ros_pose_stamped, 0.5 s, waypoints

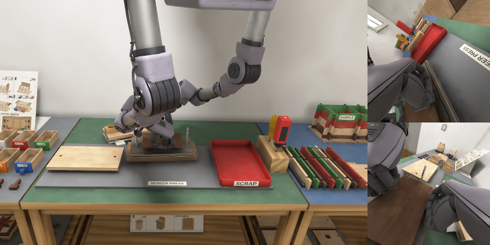R 321 -18 920, -24 12 -96, 44 90 0, 0, tips 15 39 108, 21 50 108, 5 43 68, -11 41 61, -27 39 55. L 212 29 919, 25 -12 -96, 43 90 0, 0, tips 18 -40 106, 21 -51 108, 5 -45 65, -12 -42 57, -28 -40 52. Base. Camera -563 463 1467, 75 -50 -44, -54 -84 5
right_pose: {position: {x: 0.3215, y: -0.0181, z: 0.9197}, orientation: {x: -0.226, y: -0.965, z: -0.032, w: 0.131}}
right_gripper: {position: 0.0000}
right_thumb: {thumb_x: 0.0148, thumb_y: 0.0392, thumb_z: 0.1079}
right_index: {index_x: 0.0211, index_y: 0.0497, index_z: 0.1079}
right_middle: {middle_x: 0.0050, middle_y: 0.0434, middle_z: 0.0684}
right_ring: {ring_x: -0.0115, ring_y: 0.0410, ring_z: 0.0610}
right_little: {little_x: -0.0273, little_y: 0.0385, little_z: 0.0549}
left_pose: {position: {x: 0.2119, y: 0.0294, z: 0.9189}, orientation: {x: 0.221, y: 0.966, z: -0.031, w: 0.134}}
left_gripper: {position: 0.0000}
left_thumb: {thumb_x: 0.0182, thumb_y: -0.0400, thumb_z: 0.1065}
left_index: {index_x: 0.0212, index_y: -0.0507, index_z: 0.1083}
left_middle: {middle_x: 0.0050, middle_y: -0.0448, middle_z: 0.0645}
left_ring: {ring_x: -0.0117, ring_y: -0.0420, ring_z: 0.0573}
left_little: {little_x: -0.0276, little_y: -0.0395, little_z: 0.0519}
base: {forward: 0.0000, left: 0.0000, turn_left: 0.000}

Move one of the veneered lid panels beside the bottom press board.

right_pose: {position: {x: 0.3176, y: -0.0171, z: 0.9794}, orientation: {x: -0.224, y: -0.965, z: -0.032, w: 0.133}}
right_gripper: {position: 0.0005}
right_thumb: {thumb_x: 0.0151, thumb_y: 0.0405, thumb_z: 0.1074}
right_index: {index_x: 0.0211, index_y: 0.0488, index_z: 0.1085}
right_middle: {middle_x: 0.0050, middle_y: 0.0434, middle_z: 0.0686}
right_ring: {ring_x: -0.0113, ring_y: 0.0405, ring_z: 0.0616}
right_little: {little_x: -0.0271, little_y: 0.0386, little_z: 0.0548}
left_pose: {position: {x: 0.2161, y: 0.0280, z: 0.9810}, orientation: {x: 0.221, y: 0.965, z: -0.031, w: 0.136}}
left_thumb: {thumb_x: 0.0152, thumb_y: -0.0400, thumb_z: 0.1065}
left_index: {index_x: 0.0212, index_y: -0.0497, index_z: 0.1073}
left_middle: {middle_x: 0.0050, middle_y: -0.0449, middle_z: 0.0650}
left_ring: {ring_x: -0.0116, ring_y: -0.0418, ring_z: 0.0572}
left_little: {little_x: -0.0275, little_y: -0.0394, little_z: 0.0523}
base: {forward: 0.0001, left: 0.0001, turn_left: 0.000}
